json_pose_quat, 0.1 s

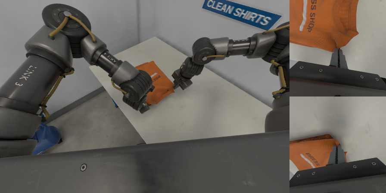R 505 -239 114, 18 9 -98, -87 -45 -21, 4. L 400 -21 115, 36 -16 -92, -86 -44 -26, 3. Base. Head -5 58. Camera 119 -6 645, 53 -5 -85, -9 -100 0
{"right": {"position": [0.505, -0.239, 0.114], "rotation": [0.088, -0.850, 0.516, -0.054], "gripper": 0.004}, "left": {"position": [0.400, -0.021, 0.115], "rotation": [0.029, -0.826, 0.526, -0.201], "gripper": 0.003}, "base": [0.000, 0.000, 0.000], "head": [-0.088, 1.013]}

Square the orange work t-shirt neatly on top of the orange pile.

{"right": {"position": [0.500, -0.242, 0.113], "rotation": [0.088, -0.848, 0.520, -0.055], "gripper": 0.001}, "left": {"position": [0.399, -0.020, 0.114], "gripper": 0.001}}
